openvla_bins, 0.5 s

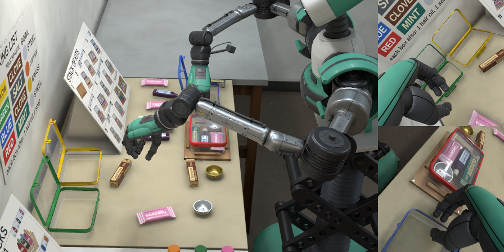R 49 -77 2041, -2 72 69, -2 69 -72, 17, tips 15 31 124, 24 63 125, 6 62 125, -10 40 66, -21 39 60. L -117 70 1514, -10 82 56, 94 26 -22, 17, tips 15 -31 124, 24 -62 126, 6 -62 125, -10 -40 66, -21 -39 59. Base. Camera 1075, 1 -84 -54

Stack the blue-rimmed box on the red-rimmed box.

128 134 132 128 128 128 5 128 134 128 128 120 128 128 121 128 128 128 128 128 128 128 128 128 128 128 128 128 44 128 128 128 128 128 128 128 128 128 128 128 128 128 128 128 128 128 128
